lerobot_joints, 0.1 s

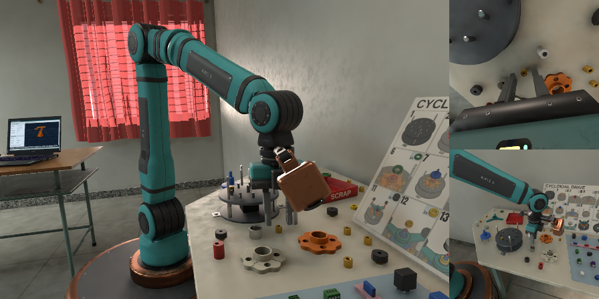R joints 39 -1 119 0 62 41, 484 -344 31, 0 0 -100, 98 17 0, 33. Camera 491 -923 282, -19 97 -17, 98 18 -6
{"j1.pos": 39.1, "j2.pos": -0.7, "j3.pos": 118.9, "j4.pos": -0.2, "j5.pos": 61.6, "j6.pos": 41.0, "grip.pos": 30}

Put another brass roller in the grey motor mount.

{"j1.pos": 39.2, "j2.pos": -0.1, "j3.pos": 119.8, "j4.pos": -0.2, "j5.pos": 60.0, "j6.pos": 41.0, "grip.pos": 30}
